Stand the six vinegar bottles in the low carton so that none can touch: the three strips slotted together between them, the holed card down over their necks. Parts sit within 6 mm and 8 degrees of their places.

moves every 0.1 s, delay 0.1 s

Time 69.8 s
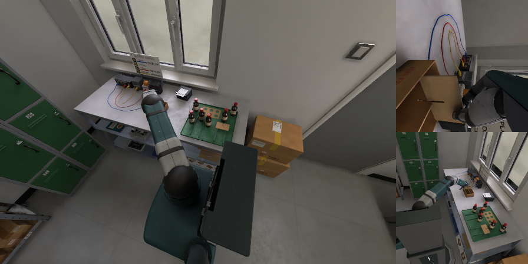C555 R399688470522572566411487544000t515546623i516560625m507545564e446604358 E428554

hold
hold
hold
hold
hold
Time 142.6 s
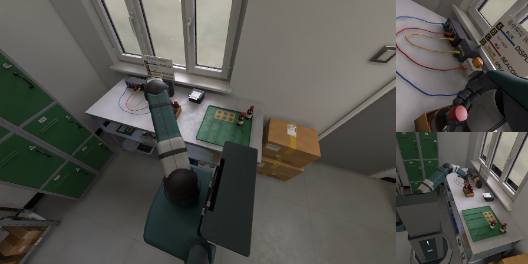C555 R418684453500600500467500594029t515524625i525567626m506568625e455585356 E428554

Rt500496500i499506500m500505500
Ri500501500
hold
R500498500t500501500i500499500
R500490500
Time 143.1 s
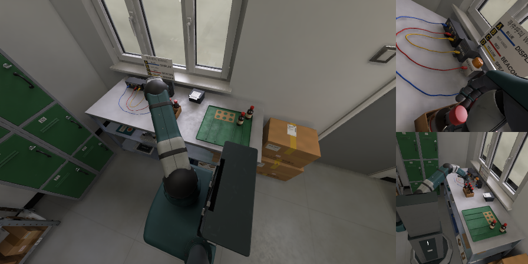C555 R417684453500600500467500594043t515518625i524575626m507575625e455585356 E428554

R500482500
R503475499500501500500
R509472498
R524476495500503500500
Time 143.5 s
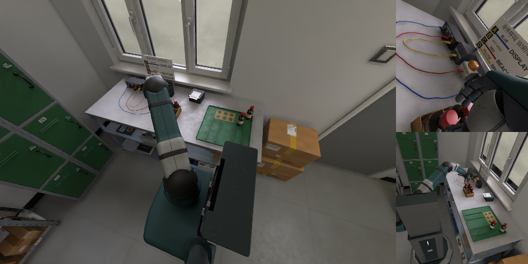C555 R418676453500600500468500595042t515518625i524575626m507575625e456581355 E428554

R539482493500506500500
R551490491500508500500
R559495490500509500500
R564499488499510500500
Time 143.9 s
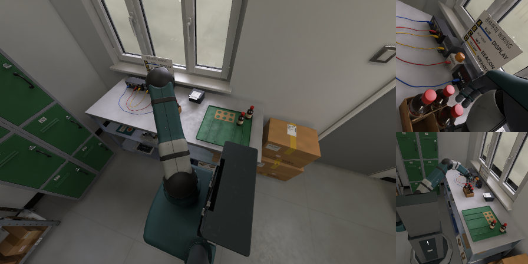C555 R439670449500600501478499598042t515518625i524575626m507575625e465568350 E428554

R566500488499510500500
R567500488500510499500
R567500489500511499500
R567500488499511500500
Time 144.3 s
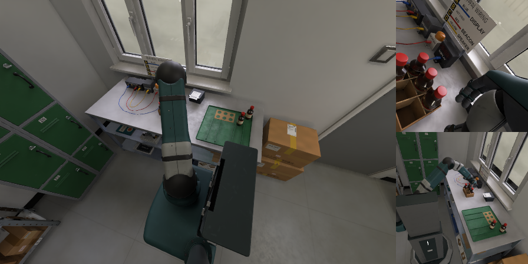C555 R463670445500600501491499600042t515518625i524575626m507575625e474563348 E428554

R567500488499512500500
R567501488500512500500
R568501488500512499500
R568500488500511499500
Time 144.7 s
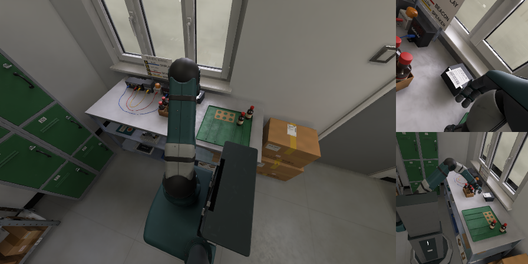C555 R490670440500600501509499600042t515518625i524575626m507575625e485559345 E428554

R567500488499512500500
R567500488500512500500
R568500488500512499500
R567500487500511499500
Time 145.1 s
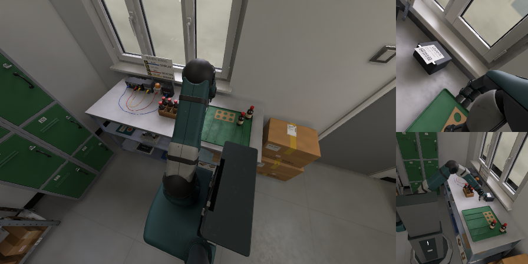C555 R518670435500600500526500596042t515518625i524575626m507575625e496559343 E428554

R567500487500511500500
R568501487500512500500
R567501487500511500500
R568501487500511499500
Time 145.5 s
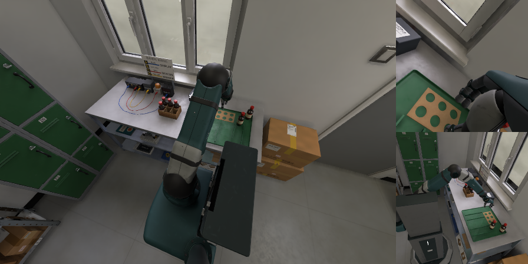C555 R549670430500600500544500590042t515518625i524575626m507575625e510562341 E428554

R566502487500510499500
R560506488500509500500
R553509489500508500500
R540508491500506500500
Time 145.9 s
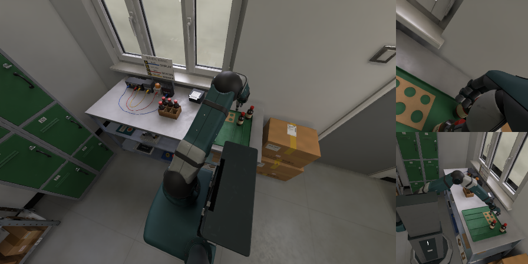C555 R571672426500600499555501583042t515518625i524575626m507575625e518567340 E428554

R527506494501504499500
R514503497
R505501498
R501499499500500500500
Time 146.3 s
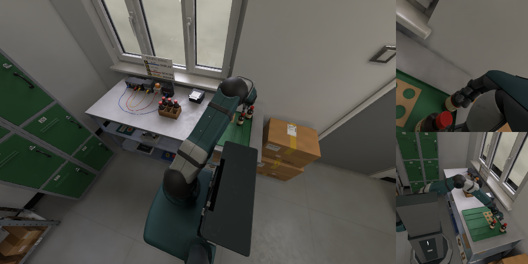C555 R581674424500600500559500580042t515518625i524575626m507575625e524572340 E428554

hold
hold
R498506500
R496513500
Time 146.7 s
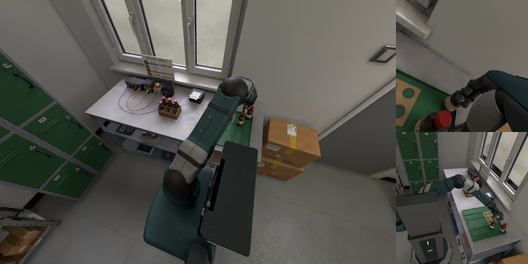C555 R581674424500600500559500580042t515518625i524575626m507575625e524572340 E428554

R497517500
R498518500
R499516500
R499513500
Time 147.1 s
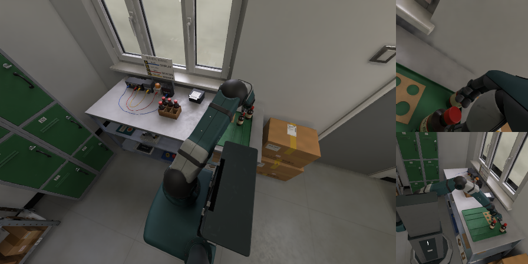C555 R580681424500600500559500581042t515518625i524575626m507575625e525575341 E428554

R500508500
hold
hold
hold
Rt500505500i500494500m500495500
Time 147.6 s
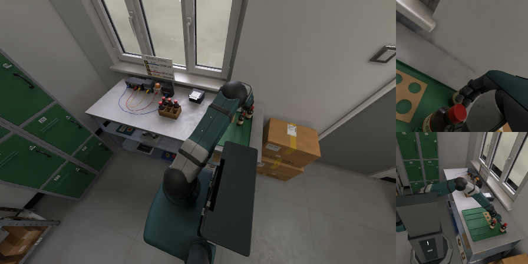C555 R580684424500600500559500581042t515518625i524575626m507575625e525577342 E428554

hold
Rt500505500i500494500m500495500
Rt500505500i500494500m500495500
Rt500505500i500494500m500495500
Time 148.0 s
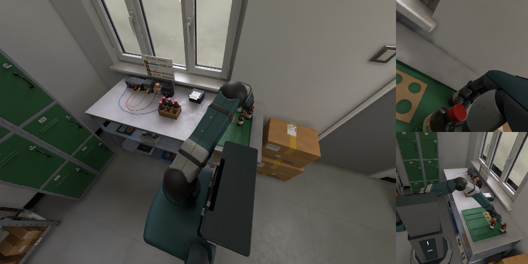C555 R580684424500600500559500581031t515523625i524568626m506570625e525577342 E428554

Rt500505500i500493500m500495500
Rt500505500i500498500m500495500
Rt500500499m500495500
Rt501509497i499493498m500497498
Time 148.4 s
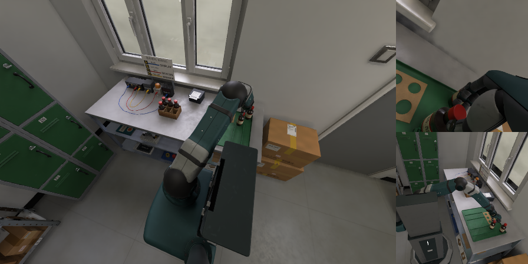C555 R580684424500600500559500581023t515527625i524564626m507565626e525577342 E428554

Rt501518495i498489497m499494497
Rt501519495m499494497
hold
Rm500493497
Rt502516495
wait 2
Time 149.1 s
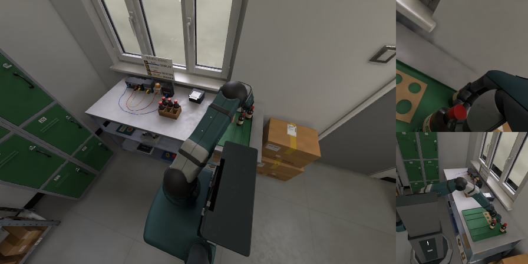C555 R580684424500600500559500581020t515528624i524563626m506564625e525577342 E428554

R499494500
R498485500
R496473500500499500500t502517495i498489496
R492462500t502520494i498488496m500492497
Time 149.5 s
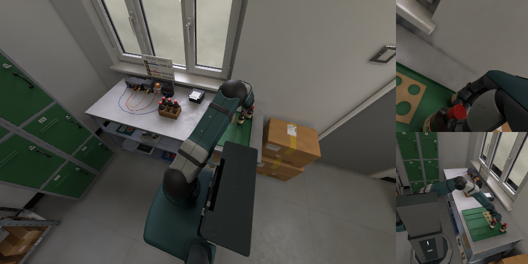C555 R580680424500600500559500581020t515528624i524563626m506564625e525575342 E428554

R480461502500497500500t502522493i498487495m500491496
R463468504500494500500t502523492i498486495m500490496
R448479505500492500500
R439487506500490500500
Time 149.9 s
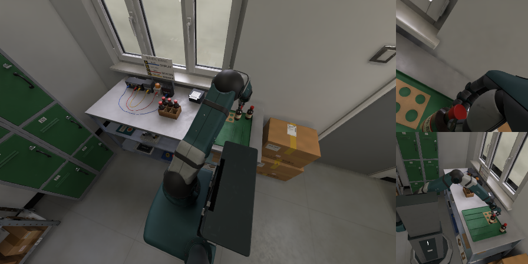C555 R568666425500600500554499584020t515528624i524562626m506564625e518564338 E428554

R435491506499489500500
R434493507499489501500
R433493507500489501500
R433493507500489501500
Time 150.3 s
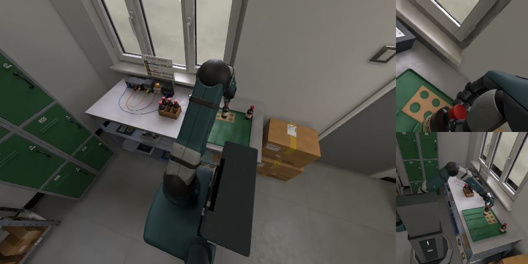C555 R542663427501600500540500592020t515529624i524562626m507564625e507556336 E428554

R433492507500489501500
R433492507500488501500
R432492508500488500500
R432493507500488500500
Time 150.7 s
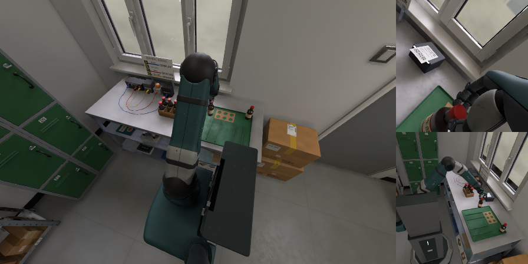C555 R514660429501600500524500597020t515529624i524562626m507564625e495551335 E428554

R433493507500488500500
R433493507499488501500
R432492507499488501500t504523493
R432492507500488500500
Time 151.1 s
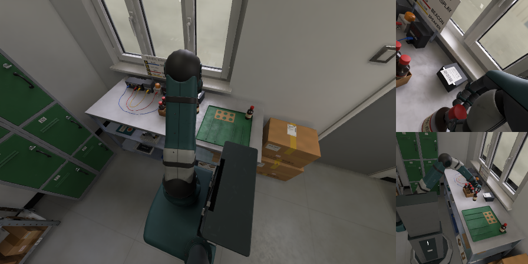C555 R487657432500600500506500600020t515529624i524562626m507564625e485549334 E428554

R432495507500488500500
R433498507500488500500
R433503508500488500500
R433509509500489501500
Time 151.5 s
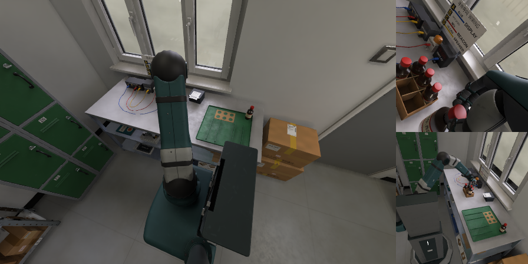C555 R460656435501600500488501599020t515528624i524562626m507564625e476551336 E428554

R437512510501490501500
R444513509501491501500
R455511507501493500500
R467507504500495500500
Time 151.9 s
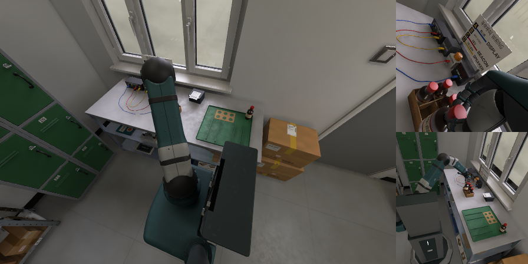C555 R435661439500600500474500597020t515528624i524562626m507564625e466557341 E428554

R480504502
hold
R498499500501500501500
hold
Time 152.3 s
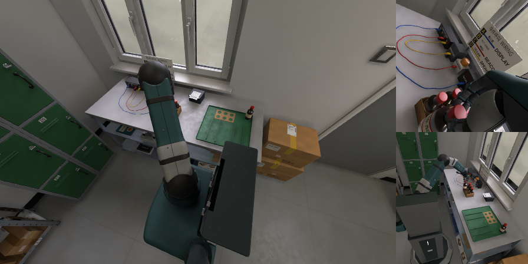C555 R428663440500600499471501596020t516528624i524562626m507564625e462561343 E428554

R500499500
R499504500
R498512500
R499515503
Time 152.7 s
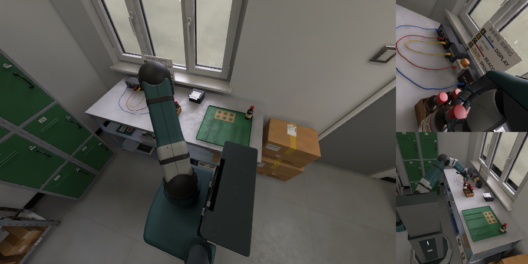C555 R428664440500600500471500596020t516528624i524562626m507564625e461561344 E428554

R502511510
R505505516500501500500
R507501518500502500500
R506500517
